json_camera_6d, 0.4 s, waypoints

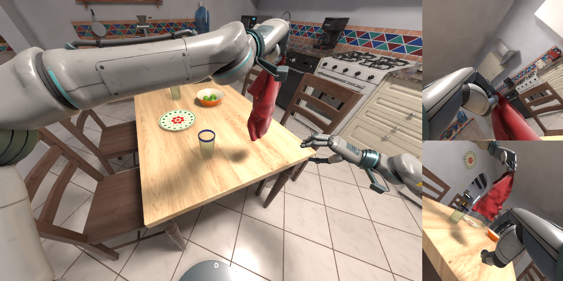R 363 43 526, -56 20 80, -55 -82 -18, 50, tips 15 15 122, 21 80 123, 4 80 123, -13 81 119, -28 82 106. L 178 -221 373, 51 5 86, -41 89 20, 0, tips 17 -46 118, 22 -59 122, 4 -55 122, -12 -53 120, -28 -55 107. Camera 544, 0 -73 -69
{"right": {"position": [0.363, 0.043, 0.526], "rotation": [-0.620, 0.539, -0.570, -0.547, -0.818, -0.178], "gripper": 0.050, "thumb": [0.015, 0.015, 0.122], "index": [0.021, 0.080, 0.123], "middle": [0.004, 0.080, 0.123], "ring": [-0.013, 0.081, 0.119], "little": [-0.028, 0.082, 0.106]}, "left": {"position": [0.178, -0.221, 0.373], "rotation": [0.755, 0.452, -0.475, -0.409, 0.891, 0.197], "gripper": 0.000, "thumb": [0.017, -0.046, 0.118], "index": [0.022, -0.059, 0.122], "middle": [0.004, -0.055, 0.122], "ring": [-0.012, -0.053, 0.120], "little": [-0.028, -0.055, 0.107]}}

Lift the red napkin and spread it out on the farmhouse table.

{"right": {"position": [0.363, 0.043, 0.526], "rotation": [-0.620, 0.539, -0.570, -0.547, -0.818, -0.178], "gripper": 0.050, "thumb": [0.015, 0.015, 0.122], "index": [0.021, 0.080, 0.123], "middle": [0.004, 0.080, 0.123], "ring": [-0.013, 0.081, 0.119], "little": [-0.028, 0.083, 0.106]}, "left": {"position": [0.194, -0.229, 0.382], "rotation": [0.760, 0.447, -0.472, -0.399, 0.894, 0.205], "gripper": 0.000, "thumb": [0.018, -0.057, 0.113], "index": [0.021, -0.046, 0.118], "middle": [0.005, -0.052, 0.120], "ring": [-0.012, -0.053, 0.120], "little": [-0.028, -0.054, 0.107]}}
